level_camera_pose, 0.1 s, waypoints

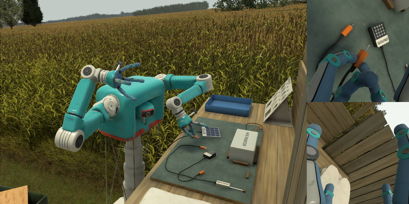R -75 286 1069, 94 7 -33, -32 -18 -93, 126, tips 0 -73 123, 72 0 123, 0 72 123, -72 0 123. L 220 675 1349, 51 84 -21, 77 -55 -32, 67, tips 0 98 106, 11 0 123, 0 17 79, -10 0 123. Base. Camera 783, 0 33 94, 100 0 0
R481571517594507467468482407126t500500500i500500500m500500500r500500500 L555669587551584479577445468067t500500500i500500500m500500500r500500500 B500500500

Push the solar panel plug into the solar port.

L572668594552583481578445471068i483500490r516500490 B501500500
